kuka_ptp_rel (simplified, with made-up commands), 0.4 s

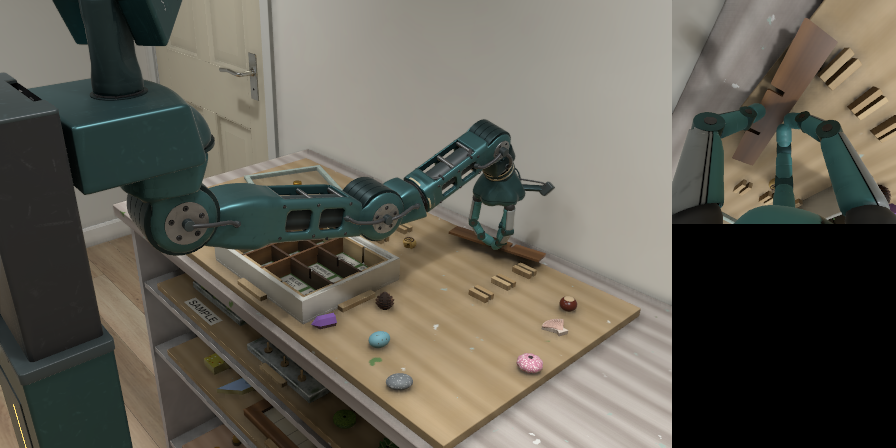R joints 6 70 43 13 -75 162, 732 -51 54, 0 0 -100, -98 -22 0, 16, tips 0 -34 153, 8 4 152, -5 3 148. Torso joints 507. Base. Camera -258 -804 694, 55 71 -45, 79 -62 -1

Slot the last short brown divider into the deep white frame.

PTP_REL {A1 -0.04, A2 0.47, A3 0.88, A4 -0.10, A5 -1.31, A6 0.34}
GRIP(1.1)
